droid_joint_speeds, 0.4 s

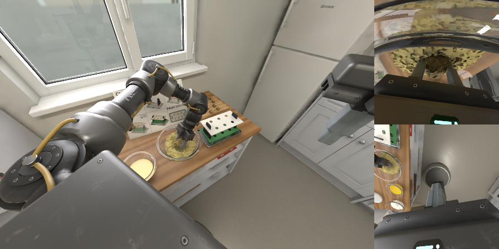R joints 161 10 -122 113 -44 58 -163, 377 -83 470, 0 0 -100, 0 -100 0, 0. L joints 92 28 -126 88 -76 18 -57, 451 327 35, -39 17 -90, -41 -91 1, 46. Torso joints 727. Base. Head 34 46. Camera 117 46 644, 58 39 -72, 57 -83 0

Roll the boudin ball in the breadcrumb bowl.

[0.00, -0.01, 0.01, 0.00, 0.00, 0.00, 0.01, 1.00, -0.02, -0.37, -0.37, -0.46, -0.08, 0.50, -0.26, 0.29, 0.001, 0.000, 0.000, 0.000, 0.00, 0.00]
